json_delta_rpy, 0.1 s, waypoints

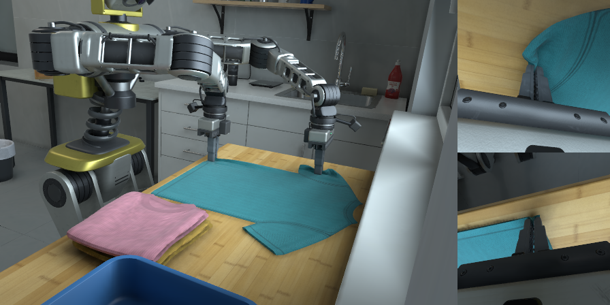R 269 124 15, 0 0 -100, 1 100 0, 4. L 566 194 15, 5 0 -100, 0 -100 0, 3. Base. Camera 737 -855 386, -37 87 -31, 91 41 6

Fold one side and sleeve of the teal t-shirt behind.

{"right": {"position": {"x": 0.4, "y": -1.7, "z": 2.0}, "rotation": {"roll": 1.6, "pitch": -0.2, "yaw": 0.0}, "grip": 0.00}, "left": {"position": {"x": -0.5, "y": -3.3, "z": 8.0}, "rotation": {"roll": 0.2, "pitch": 0.3, "yaw": 0.0}, "grip": 0.00}}
